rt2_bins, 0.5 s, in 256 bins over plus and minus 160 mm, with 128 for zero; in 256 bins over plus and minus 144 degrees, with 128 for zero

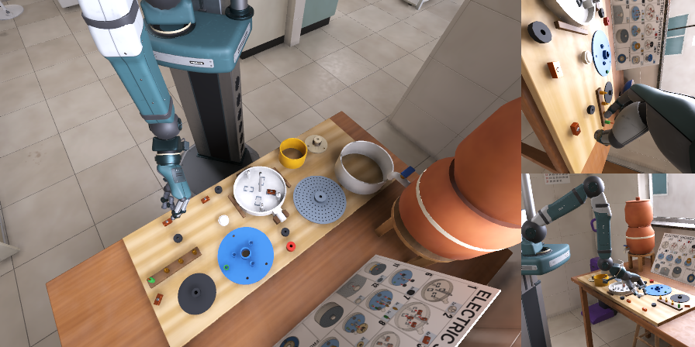R 525 120 96, 54 -35 -77, 55 84 0, 16, tips 15 25 124, 15 69 125, 6 44 74. Base. Camera 732 419 748, -51 -10 -86, -23 97 2

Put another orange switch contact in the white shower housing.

0 135 118 116 128 128 127 213 128 128 128 128 128 128 128 128 128 128 128 128
